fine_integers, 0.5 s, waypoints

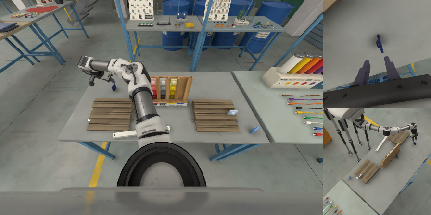R 865 376 110, 43 -13 -90, 28 96 0, 36. Base. Head 0 54. Camera 243 0 645, 58 0 -81, 0 -100 0
86531,37552,10950,3827,26564,-955,3604,0,0,0,10,9503

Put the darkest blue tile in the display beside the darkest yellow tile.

87219,38874,6400,3115,26395,-799,3604,-12,11,-2,17,9503
